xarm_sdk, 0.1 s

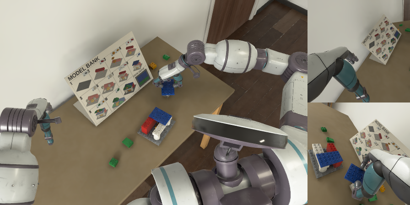R 684 16 125, 1 0 -100, 27 96 0, 29, tips 24 24 134, 25 92 136, 9 55 80. L 498 552 333, 0 1 -100, -100 0 0, 119, tips 22 14 152, 30 -130 154, 6 -130 154. Base. Camera -93 308 1240, 53 -15 -84, -28 -96 0
right.set_servo_cartesian([683.5, 16.5, 125.0, -179.9, 0.5, 164.3])
right.set_gripper_position(207)
right.move_thumb(23.8, 24.3, 134.2)
right.move_index(24.7, 92.4, 135.5)
right.move_middle(8.5, 55.1, 79.5)
left.set_servo_cartesian([497.7, 551.9, 332.5, -180.0, 0.3, -90.0])
left.set_gripper_position(850)
left.move_thumb(21.5, 13.5, 151.9)
left.move_index(29.9, -129.7, 153.6)
left.move_middle(5.8, -130.2, 154.5)
base.move(0.0, 0.0, 0.0)

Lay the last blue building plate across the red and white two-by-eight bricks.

right.set_servo_cartesian([633.6, 54.4, 126.7, -179.9, -0.2, 181.3])
right.set_gripper_position(100)
right.move_thumb(24.8, 35.8, 131.2)
right.move_index(26.4, 81.2, 132.3)
right.move_middle(8.6, 55.1, 79.4)
left.set_servo_cartesian([497.7, 551.9, 332.1, -180.0, 0.3, -90.1])
